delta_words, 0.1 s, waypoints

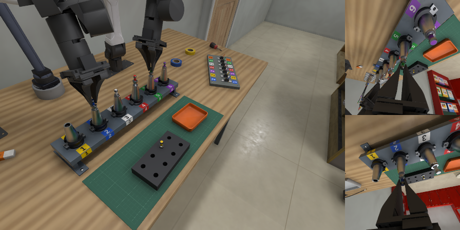R -188 321 376, 31 90 -29, 68 0 73, 10. L -46 319 570, -10 90 -42, 97 0 -24, 10. Camera 472, 6 69 72, 100 -9 0

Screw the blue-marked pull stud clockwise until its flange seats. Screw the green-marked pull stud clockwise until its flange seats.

R right 1 near 1 cw 9 tipright 1 open 10 L right 0 cw 9 open 10
